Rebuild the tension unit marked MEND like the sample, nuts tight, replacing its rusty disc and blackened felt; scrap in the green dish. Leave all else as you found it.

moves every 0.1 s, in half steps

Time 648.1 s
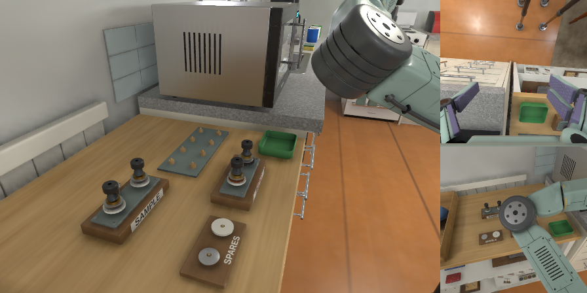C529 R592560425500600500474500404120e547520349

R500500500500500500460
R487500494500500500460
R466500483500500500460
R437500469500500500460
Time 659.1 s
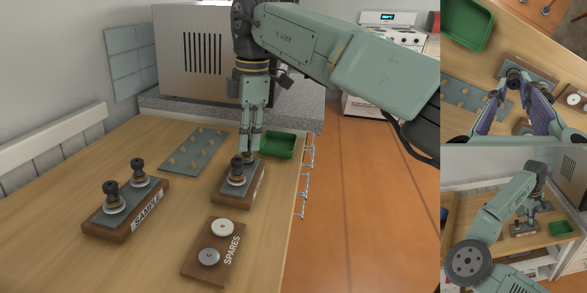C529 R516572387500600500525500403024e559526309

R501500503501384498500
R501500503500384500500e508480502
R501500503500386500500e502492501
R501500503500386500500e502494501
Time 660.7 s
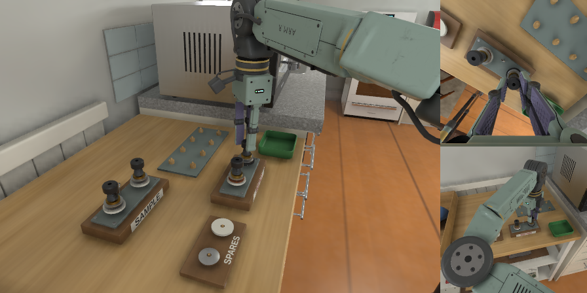C529 R516572387501600500463500593024e561520309

R497498501499382502500
R497498501500382500500e498504499
R497498501500384500500e500500500
R498498499499382502500
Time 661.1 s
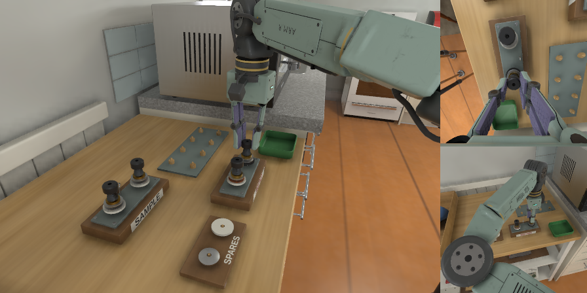C529 R516572387501600500411501545024e561521309

R498498499499390502500
R498498499499428502500
R500498500500470500500
hold
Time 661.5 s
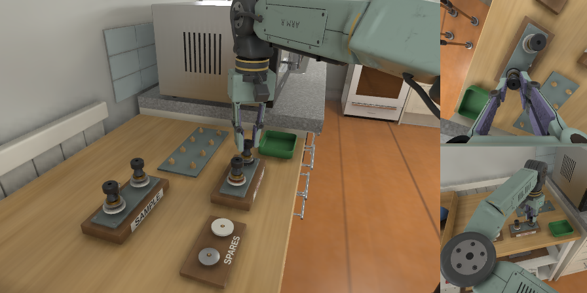C529 R516572387500600500401500484024e563516310

hold
hold
hold
R500498500500546500510e491522496
R500498500500594500508
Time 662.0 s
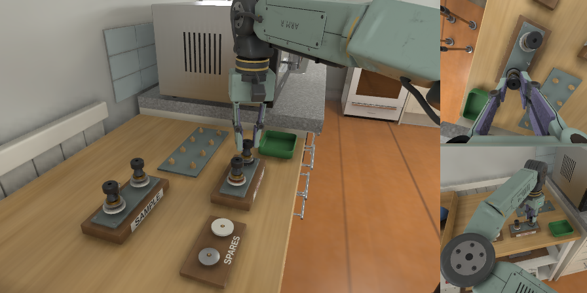C529 R516572387500600500400500505026e562517310

R498500499500618500500
R499502497500616500500
R500502500500616500500
R500500500500620500500
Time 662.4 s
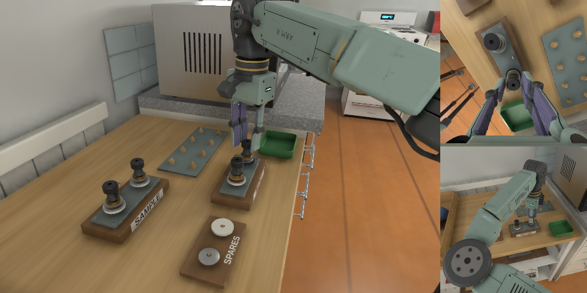C529 R516572387500600500435500576032e559525309

R500500500500616500500e484540501
R500500500500618500500e488530501
R500500500500618500500e497504501
R500500500499620502500
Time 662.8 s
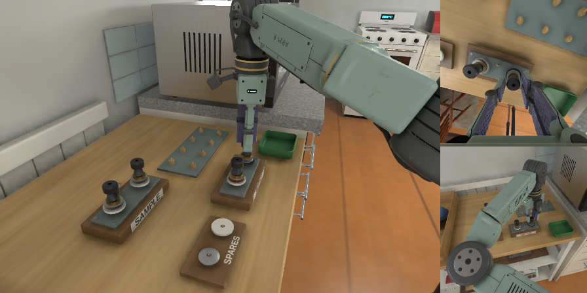C529 R516572387500600500513500599032e557530309

R500500500499616502500e502494501
R500502500500618500500e502496501
R500500500500618500500
R500498500500616500500e500498500
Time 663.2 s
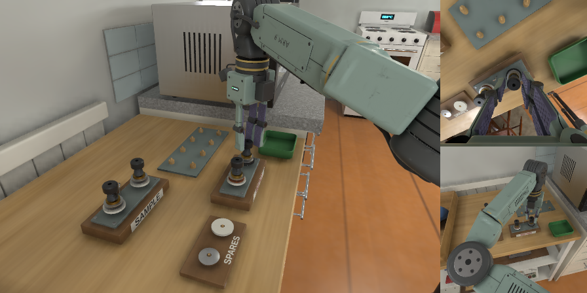C529 R516572387500600500582500557032e557530309

R499500502500616500500e499498502
R499500502500616500500e499500502
R500500500500618500500e502496501
R500500500500618500500
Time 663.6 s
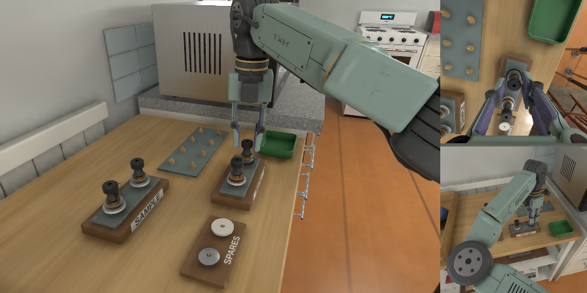C529 R516572387500600500599500488032e557530309

R500500500500616500500e500498500
R500500500500620500500e499498502
R500500500500618500500
R500500500500616500500e502496501
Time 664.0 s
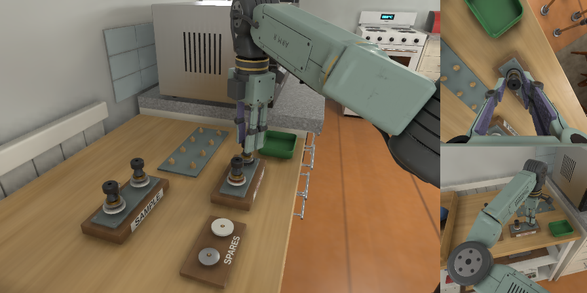C529 R516572387500600500558500418032e557531309

R499500502500616500500e502494501
R502498501500616500500e500500500
R502500501500616500500e499498502
R500502500500610500500
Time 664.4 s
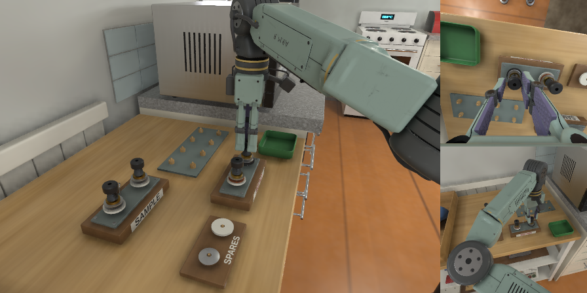C529 R516572387500600500470500405032e557530309

R500500500500570500500
R500500500500530500500
hold
hold
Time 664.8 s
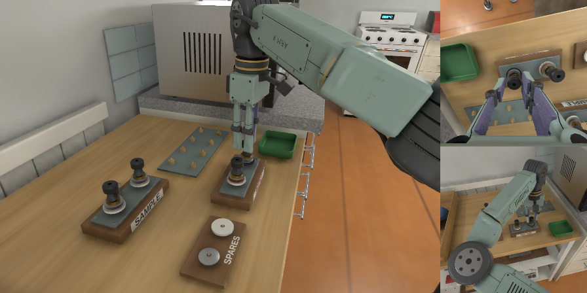C529 R516572387500600500450500414032e557531309

R500500500500492500488
R500502500500478500500
R500500500500442500500e511476496
R502500501500408500500
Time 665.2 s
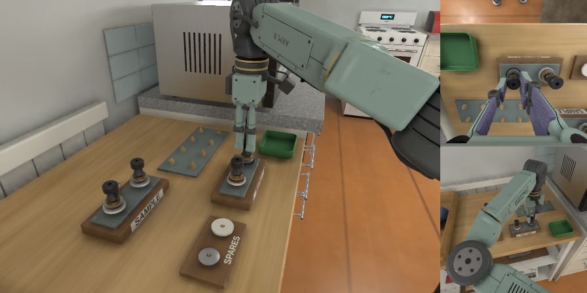C529 R516572387500600500475500403025e557529309

R502500501500388500500
R502500501500384500500
R501500503500384500500
R501500503500384500500e509480500
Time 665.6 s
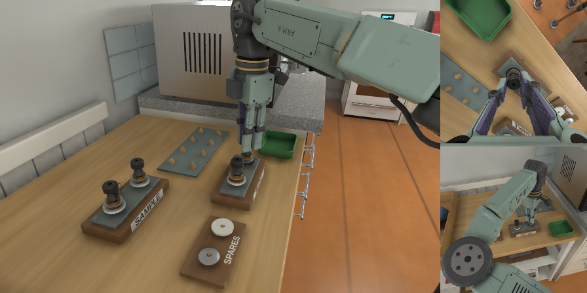C529 R516572387500600499552500415024e560522309

R501500503502382501500e502494501
R499500502502382501500e503496499
R499500502502386501500e498504499
R499500502502384501500
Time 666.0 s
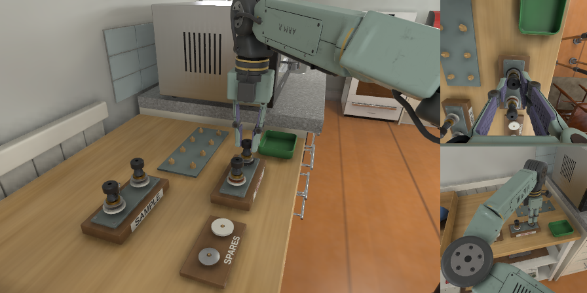C529 R516572387500600499598500481024e561521309

R498500504502384501500e498504499
R499500502502384501500
R499500502502382501500e498506499
R499500502500382500500e500502500
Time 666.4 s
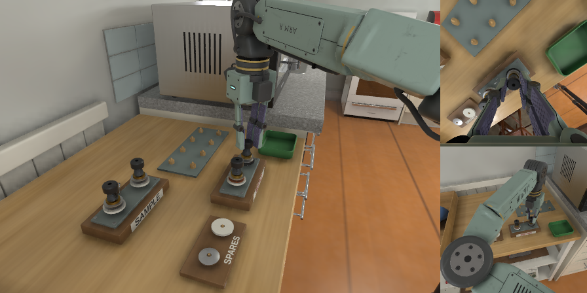C529 R516572387500600500581500559024e561520309

R499500502500384500500e499500502
R500500500500384500500e500500500
R500500500500384500500e500500500
R500500500500382500500e498506499
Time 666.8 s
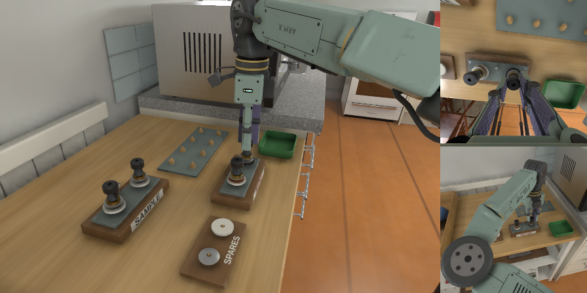C529 R516572387500600500513500599024e561521309

R500500500500384500500
R500500500500382500500e498504499
R500500500500384500500e500500500
R500500500500384500500e498504499
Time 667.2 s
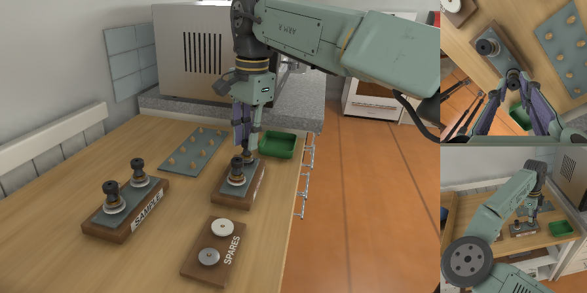C529 R516572387500600500436500577024e561521309

R500500500500384500500e500498500
R500500500500386500500
R500500500500384500500e505488503
R499500502500390500500e501498503
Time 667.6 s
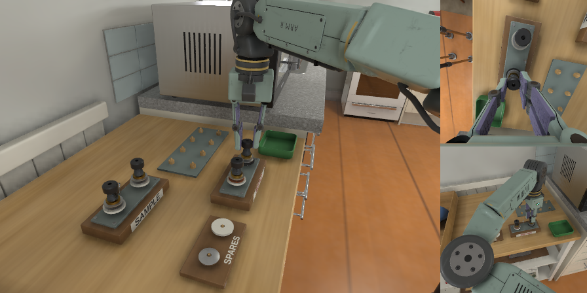C529 R516572387500600500401500516024e562519309

R499500502500428500500
R499500502500472500500
hold
hold
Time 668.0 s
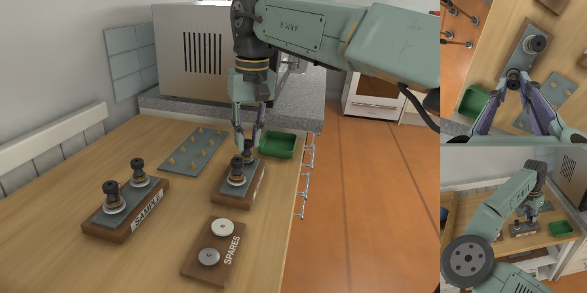C529 R516572387500600500401500484024e562519309

R500500500500546500510
R500500500500594500508
R500500500500620500500e481542497
R500500500500618500500
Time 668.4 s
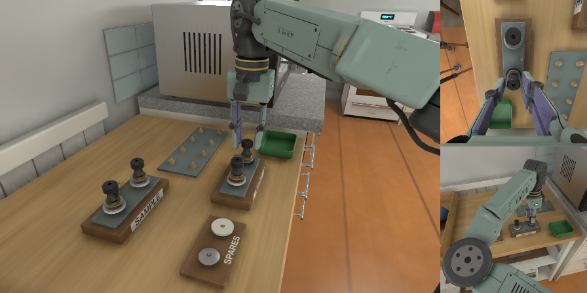C529 R516571387500600500410500544032e560524309

R500500500500620500500
R500500500500618500500
R500500500499618502500e493518501
R500500500500616500500e498506499
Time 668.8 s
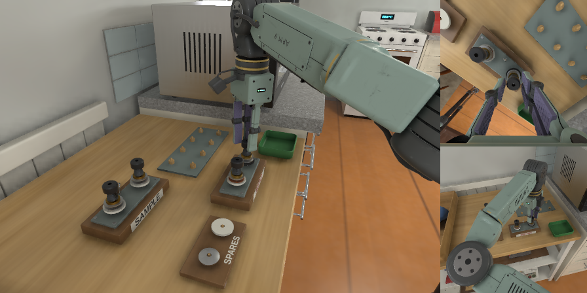C529 R516572387500600500473500596032e557530309

R500500500500618500500
R498500499500618500500e503494499
R497502501500620500500
R500500500500618500500e500500500
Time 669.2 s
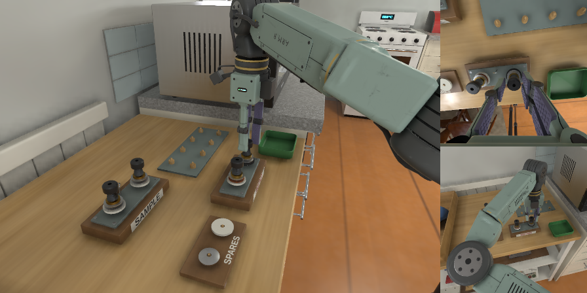C529 R516572387500600500553500585032e557530309

R500500500500616500500e503494499
R500500500500618500500
R500500500500620500500e499500502
R499500502500618500500e502494501
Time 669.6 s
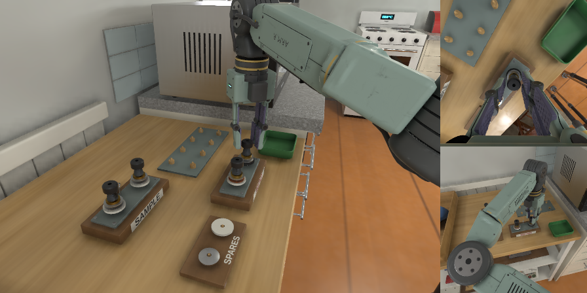C529 R516572387500600500596500527032e557530309

R500500500500616500500
R500498500500616500500e503494499
R500500500500618500500
R500500500500616500500e497506501
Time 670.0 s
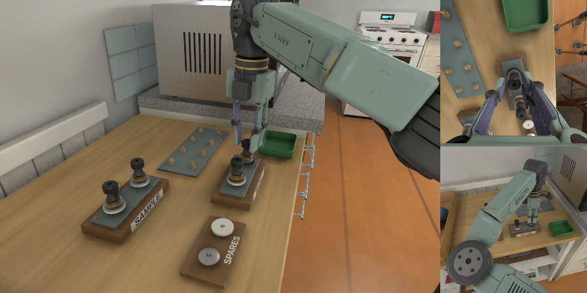C529 R516571387500600500585500448032e557529309

R502500501500618500500e500500500
R499500502500616500500e500498500
R502500501500618500500e503494499
R500500500500618500500e502496501
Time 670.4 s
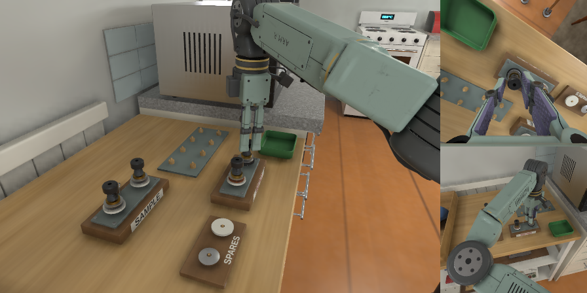C529 R516572387500600500508500400032e557530309

R500500500500618500500
R500500500500610500500
R500502500500572500500
hold
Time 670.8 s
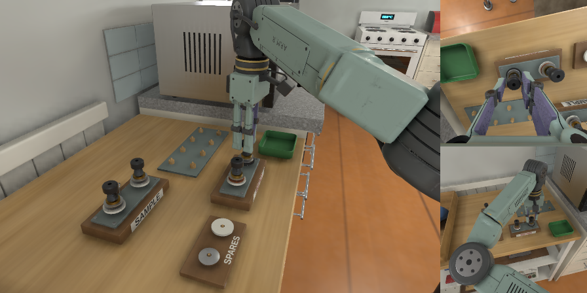C529 R516572387500600500448500415032e556533309

hold
hold
R500500500500492500488e504484500
R500500500500478500500e510472498
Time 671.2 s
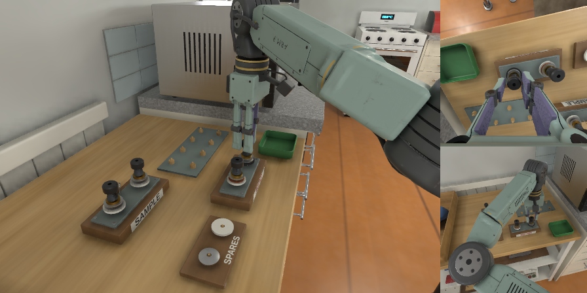C529 R516572387500600500449500414032e556532309

R500498500500442500500
R500500500500408500500
R500500500500390500500
R500500500500384500500
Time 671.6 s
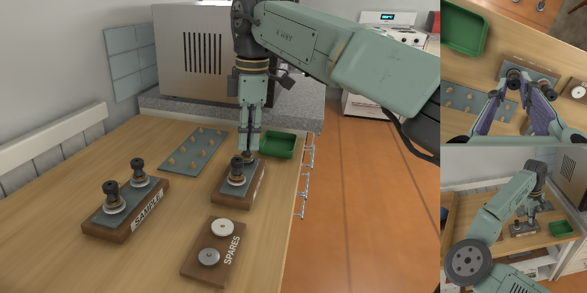C529 R516572387500600500513500401024e559526309

R499500502500382500500
R499500502500384500500
R499498502500384500500e508482502
R500498500500382500500e498504499
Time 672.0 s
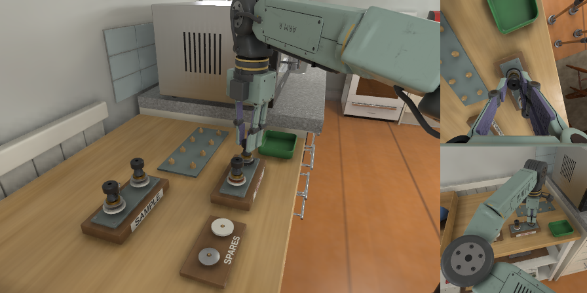C529 R516572387500600500582500442024e561520310

R500498500500384500500e498504499
R499498502502384501500e496508498
R499498502502384501500
R499498502500382500500e498504499
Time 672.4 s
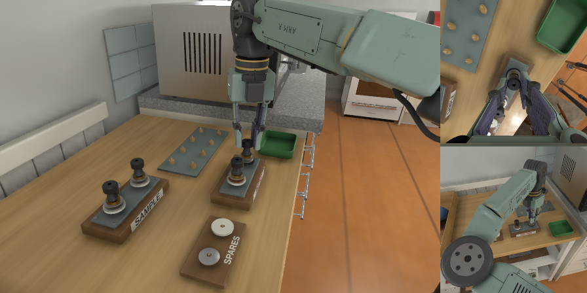C529 R516572387500600500598500520024e561521309

R499498502500384500500
R499498502500384500500e498504499
R500498500501382503500e501502498
R499498502501382503500e503498499
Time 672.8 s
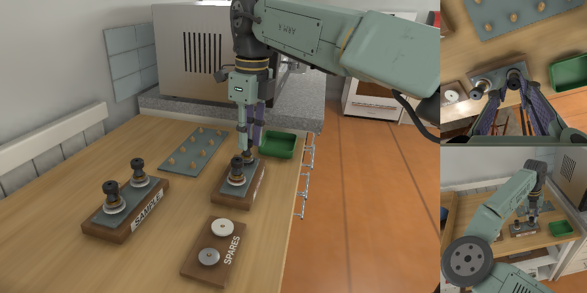C529 R516571387500600500553500585024e561521309

R499498502500382500500e500500500
R499498502500382500500e500498500
R499498502500382500500e498506499
R499498502499384502500
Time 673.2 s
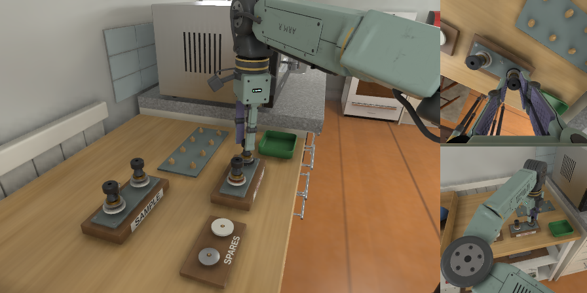C529 R516571387501600500473500596024e561521309

R499498502499384502500e498504499
R499498502499382502500
R499498502502384501500e498504499
R499498502502384501500e500502500
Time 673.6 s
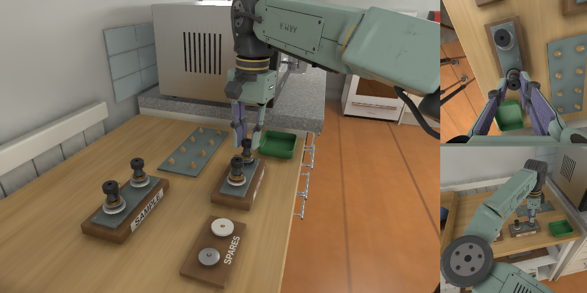C529 R516571387500600500411500546024e561520309

R499498502500384500500
R499498502500388500500
R499498502500430500500
hold
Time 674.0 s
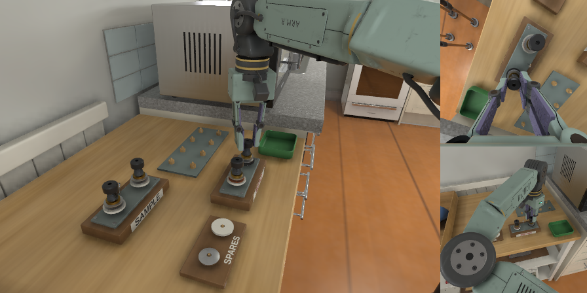C529 R516571387500600500401500485024e563516310

hold
hold
R500500500500500500500
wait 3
R500500500500548500510
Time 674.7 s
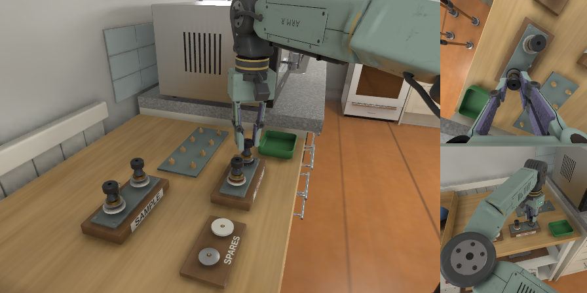C529 R516571387500600500401500487024e563516310

R500498500500594500508
R499498502502616501500
R498500499500618500500
R498502499500618500500
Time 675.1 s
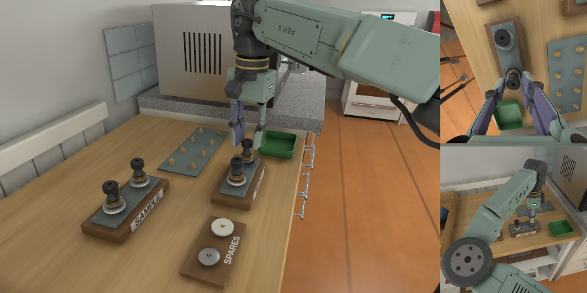C529 R516571387500600500415500553032e560522309

R500500500500620500500e483542498
R500500500500620500500
R500500500500620500500
R498502499500618500500e500502500
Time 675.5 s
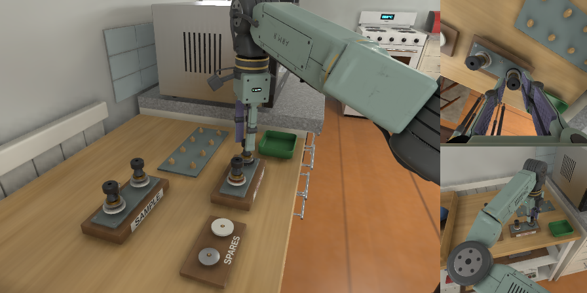C529 R516571387500600500484500599032e557530309

R500500500500618500500
R500500500499618502500e503494499
R499500502500618500500e500498500
R498500499500618500500
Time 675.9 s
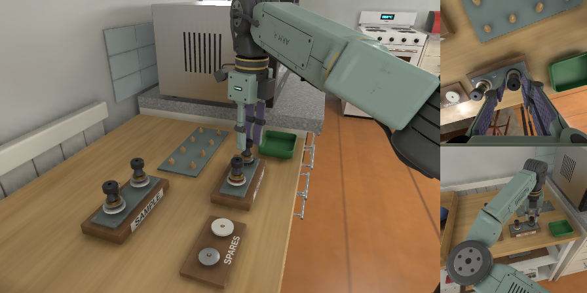C529 R516571387500600500562500578032e557529309

R500500500500618500500e504496497
R500500500500618500500
R500500500500620500500e499500502
R499500502500618500500e499498502
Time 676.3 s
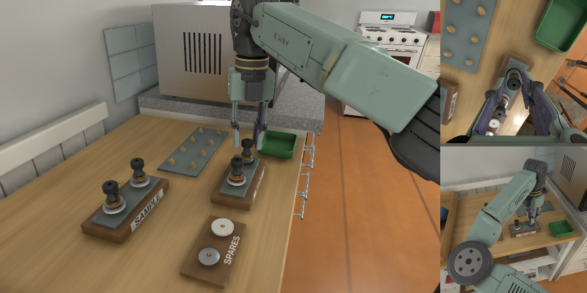C529 R516571387500600500600500497032e557530309

R499500502500618500500
R502498501500620500500e500500500
R500500500500620500500e503496499
R500500500500618500500
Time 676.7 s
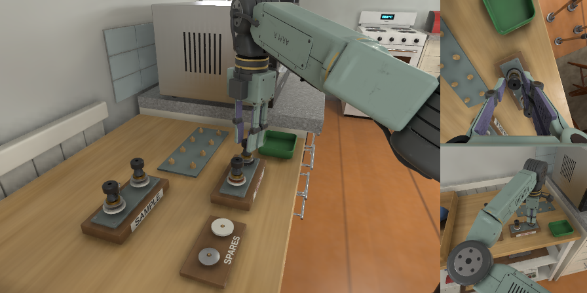C529 R516571387500600500564500423032e557529309

R500500500500616500500e503494499
R500500500500618500500
R501500498500620500500e501500498
R502500501500620500500e500498500
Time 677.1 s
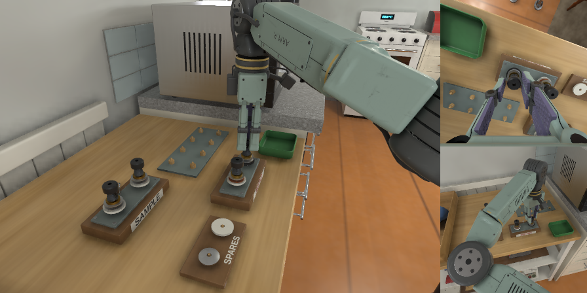C529 R516571387500600500497500400032e557530309

R500502500500610500500
R500500500500570500500
R500500500500530500500
hold
